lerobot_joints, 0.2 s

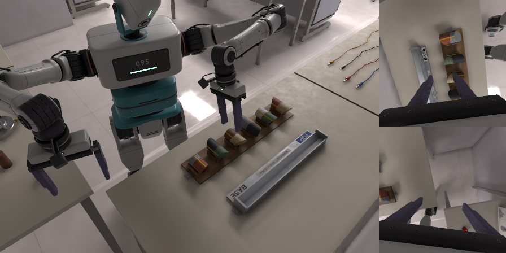R joints 119 41 -103 79 -70 101 -143, 513 -270 259, 0 0 -100, 0 -100 0, 128. L joints 129 57 -113 128 -82 85 -6, 402 245 187, 25 8 -97, -93 -28 -26, 62. Torso joints 363. Base. Camera 985 -110 874, -66 22 -72, 34 94 -3
{"right_j1.pos": 119.3, "right_j2.pos": 41.2, "right_j3.pos": -102.8, "right_j4.pos": 78.6, "right_j5.pos": -70.0, "right_j6.pos": 101.1, "right_j7.pos": -143.2, "right_grip.pos": 100, "left_j1.pos": 128.9, "left_j2.pos": 56.9, "left_j3.pos": -112.6, "left_j4.pos": 127.6, "left_j5.pos": -82.2, "left_j6.pos": 84.9, "left_j7.pos": -6.5, "left_grip.pos": 49, "t1.pos": 363.1, "forward.pos": 0.0, "left.pos": 0.0, "turn_left.pos": 0.0}

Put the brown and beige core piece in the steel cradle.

{"right_j1.pos": 119.2, "right_j2.pos": 41.3, "right_j3.pos": -102.8, "right_j4.pos": 78.7, "right_j5.pos": -70.0, "right_j6.pos": 100.9, "right_j7.pos": -143.1, "right_grip.pos": 100, "left_j1.pos": 129.0, "left_j2.pos": 52.7, "left_j3.pos": -114.5, "left_j4.pos": 129.4, "left_j5.pos": -84.0, "left_j6.pos": 86.1, "left_j7.pos": 14.4, "left_grip.pos": 49, "t1.pos": 363.9, "forward.pos": 0.0, "left.pos": 0.0, "turn_left.pos": 0.0}
